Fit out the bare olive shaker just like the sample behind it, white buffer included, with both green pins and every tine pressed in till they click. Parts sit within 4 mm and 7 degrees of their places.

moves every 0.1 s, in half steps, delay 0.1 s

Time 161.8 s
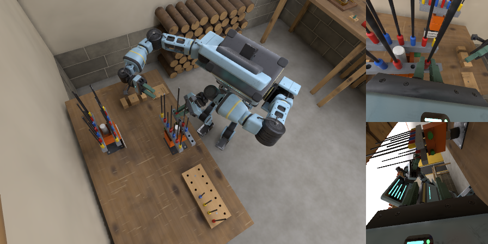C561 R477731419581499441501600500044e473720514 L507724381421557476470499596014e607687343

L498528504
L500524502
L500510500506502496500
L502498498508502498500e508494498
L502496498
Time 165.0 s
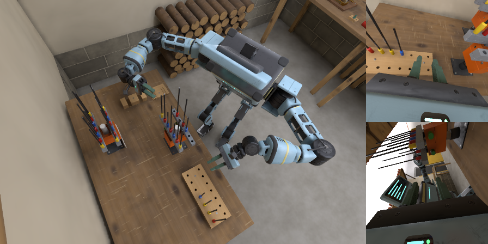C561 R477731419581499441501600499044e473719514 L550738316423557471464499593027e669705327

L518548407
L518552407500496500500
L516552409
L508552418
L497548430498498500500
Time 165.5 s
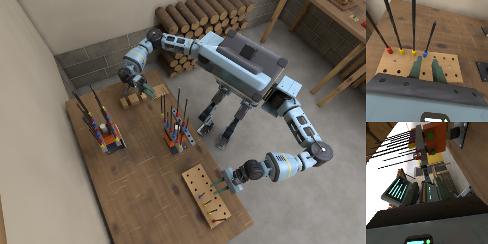C561 R477731419581499441501600500044e473720514 L555752291424557468461500592027e670711327

L482540455
L473532477500498500500e460508492
L480516491
hold
L500500500
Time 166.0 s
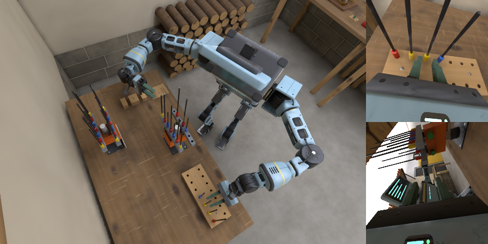C561 R477731419581499441501600500044e473720514 L551762280424557467460500592027e662714325

hold
L498502500
L486510495
L473518489
L469522485
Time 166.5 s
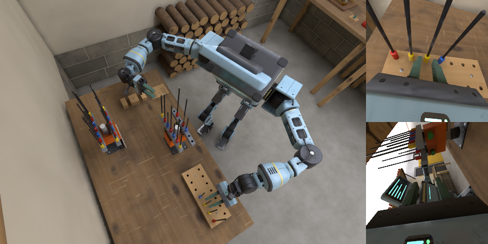C561 R477731419581499441501600500044e473720514 L549763279424557467460500592027e661714325

L471522487
L484512493
hold
hold
L500500500500500500473
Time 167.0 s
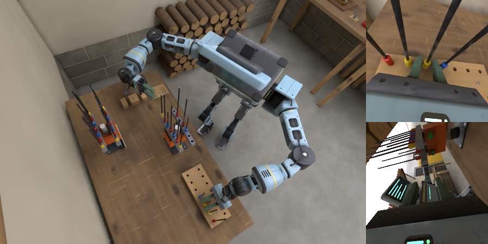C561 R477731419581499441501600500044e473720514 L544767277425557467460500592027e654717324

hold
hold
hold
L500496500
L500478500
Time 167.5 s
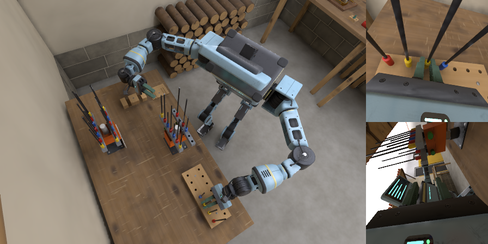C561 R477731419581499441501600500044e473720514 L544767277425557467460500592014e654717324

L504458502
L522450509
L539448520e552470508
L534444543500502500500e554470510
L515442563e538472508
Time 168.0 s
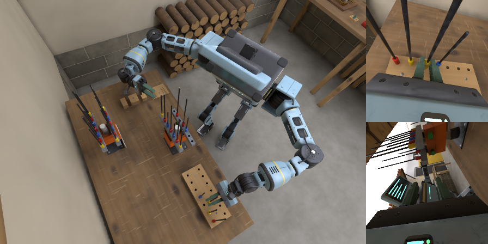C561 R477731419581499441501600499044e473720514 L550753281424557467461500592014e663711326

L490444579500504500500e516472505
L470446585
L462448590502504500500
L462448590502506500500
L462448590e474468501
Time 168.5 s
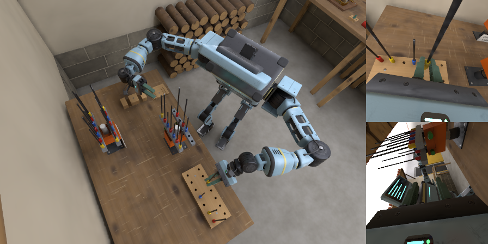C561 R477731419581499441501600500044e473720514 L544739304423557470464500593014e663704326

L462448590500504500500
L462448590500504498500
L462446588500506498500
L462448590500506500500e452458508
L462448590
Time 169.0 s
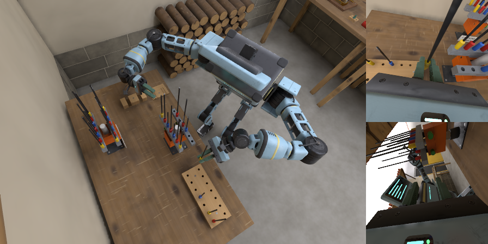C561 R477731419581499441501600500044e473720514 L534725328422557474468500595014e652695327

L464450588500504500500
L466458582
L475480557500504500500
L485504533e478492505
L497512512e492498502
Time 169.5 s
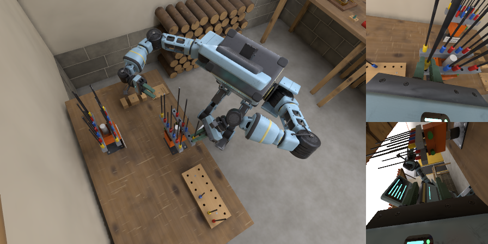C561 R477731419581499441501600500044e473720514 L526717346422557476470500595014e640688330

L500506502
hold
hold
L500504498
L498508496500500502500
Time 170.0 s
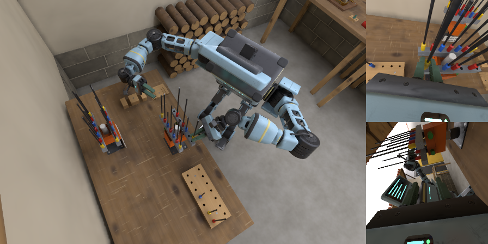C561 R477731419581499441501600500044e473720514 L526718346422557476470500596014e640688330

L498514498
L500518500
L500524500
L500528500502500500500
L500532498
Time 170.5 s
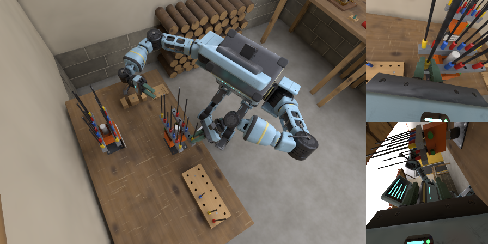C561 R477731419581499441501600500044e473720514 L526723346421557476470500596014e640691329

L502532498502500502500e504518494
L500528500e502512496
L498524502e498504498
L498510502
L498498504500500494500
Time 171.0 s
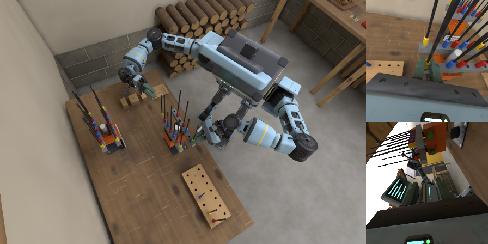C561 R477731419581499441501600499044e473720514 L526725345420555476470498595014e641693328

L498494504
hold
hold
hold
L500500500500500500510
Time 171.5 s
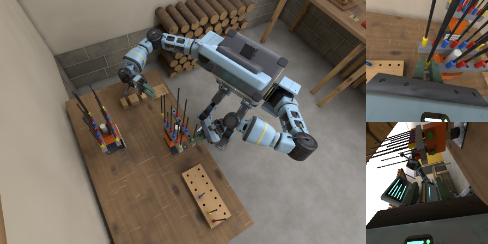C561 R477731419581499441501600500044e473720514 L526724346421556476470500595014e640692329

hold
hold
hold
L502496500
L518486505
L538476506
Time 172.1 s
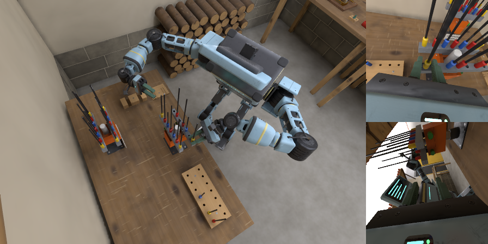C561 R477731419581499441501600500044e473720514 L526724346421556476470500595024e640691329

L549488482e554494500
L552508450500498500500
L545530424
L538542412500496498500
L536548406e552536496
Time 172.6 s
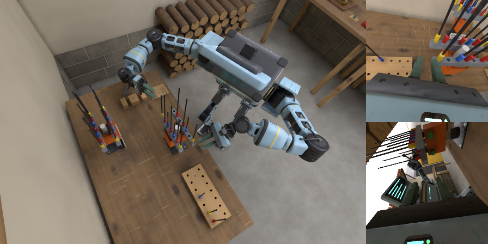C561 R477731419581499441501600500044e473720514 L538724337421556475469500595024e654694328

L534548406500496500503e550534498
L536548406500496500500e542532500
L536550406500496500500e538526502
L534548406500496500500
L534548406500496500500
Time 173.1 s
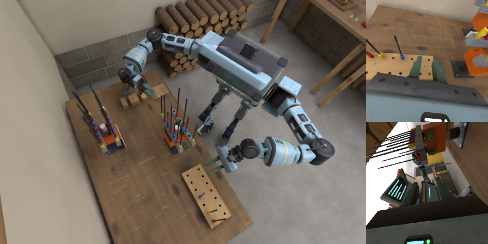C561 R477731419581499441501600500044e473720514 L547737312423557472466500594027e667702327

L536548404500496500500
L536546406500496500500
L536546406498496500500e506514500
L532548408498496500500
L522548415500496500500
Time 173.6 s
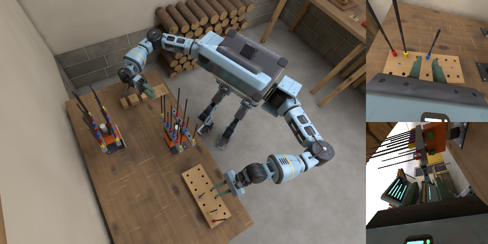C561 R477731419581499441501600500044e473720514 L556750287424557469463500593027e671709327

L509548428500496500500
L490540452
L475532475
L480518491
hold
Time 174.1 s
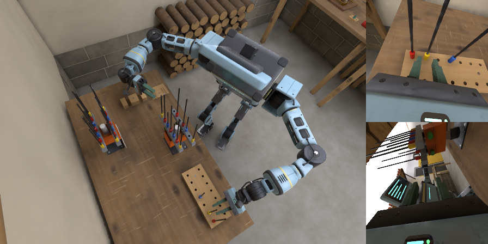C561 R477731419581499441501600500044e473720514 L556762271424557468461500592027e663715325

hold
hold
L486510493
L473520487
L467524487
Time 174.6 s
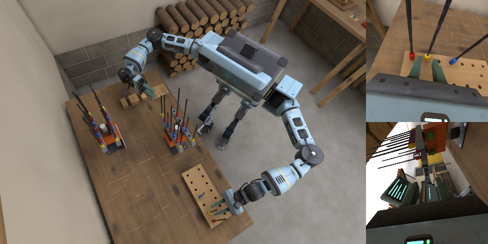C561 R477731419581499441501600499044e473720514 L555762270424556467460500592027e662716325

L473520487
L484512493
hold
hold
L502500500500500500473
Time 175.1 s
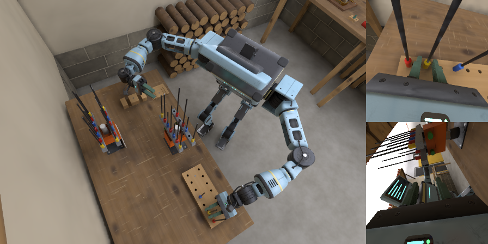C561 R477731419581499441501600500044e473720514 L549766267424557467460500592027e655719325

hold
hold
hold
L500498500
L500478500
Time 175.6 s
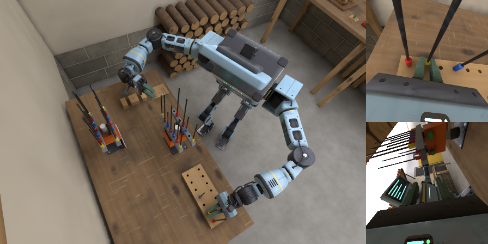C561 R477731419581499441501600500044e473720514 L549766267424557467461500592014e655719325

L502458502
L520448509
L539452520
L538448540e556462509
L523446561e551456512
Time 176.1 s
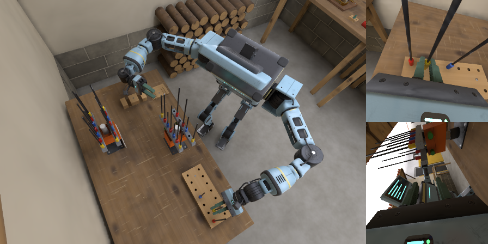C561 R477731419581499441501600500044e473720514 L556754272424556467460500592014e664712326

L502448578
L484452587500504498500
L476454591
L476454593
L474454593502502500500
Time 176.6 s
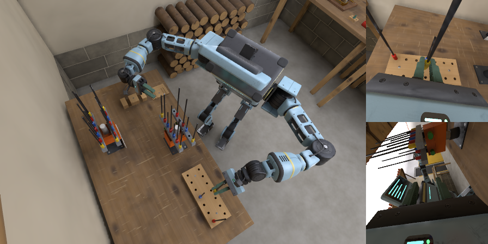C561 R477731419581499441501600500044e473720514 L553742292424557468462501592014e669705327

L474454593502504500500e492474502
L474454593500504500500e486468503
L476454593500504500500e480468503
L476454591
L474456593500504500500
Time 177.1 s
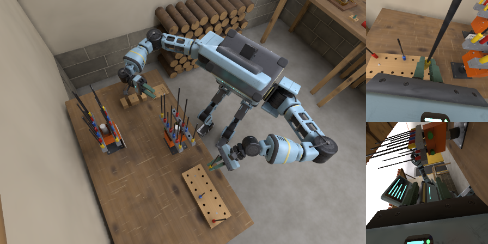C561 R477731419581499441501600500044e473720514 L546728320423557471464500593014e665696328

L472458593
L470462593
L464470594500502500500e438478501
L458478594500504500500
L452486592
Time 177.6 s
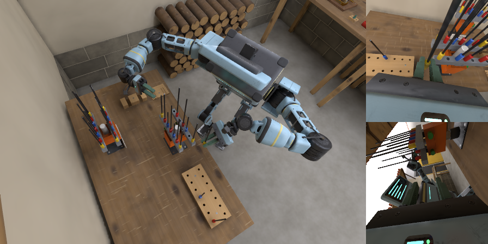C561 R477731419581499441501600499044e473720514 L539720343423557472466500594014e654691329

L450490592502502500500e417470516
L450494592502504500500e411468526
L450492592
L450492592
L448494592500502500500e410476542
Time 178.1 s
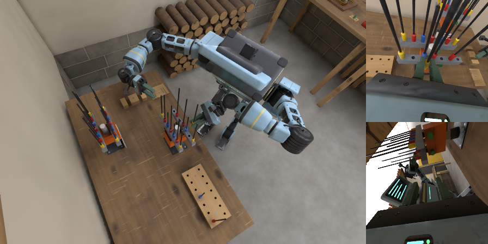C561 R477731419581499441501600500044e473720514 L525717368422557474469500595014e631683334

L448494592e408492542
L450494586500504500500e412508540
L445498563
L440504535
L444506509
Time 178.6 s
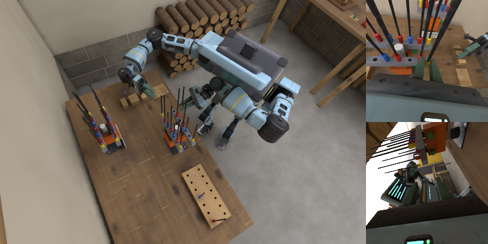C561 R477731419581499441501600500044e473720514 L511716388422558476470500595014e608682345

L456508494
L476504491
hold
hold
L500500500
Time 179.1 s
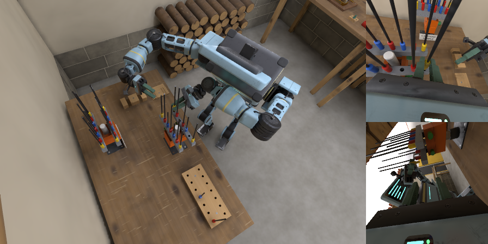C561 R477731419581499441501600500044e473720514 L503717388422557476471500596014e602684348

L500502500
L498508502498500500500
L496516502
L498520502
L500522500
L500524500
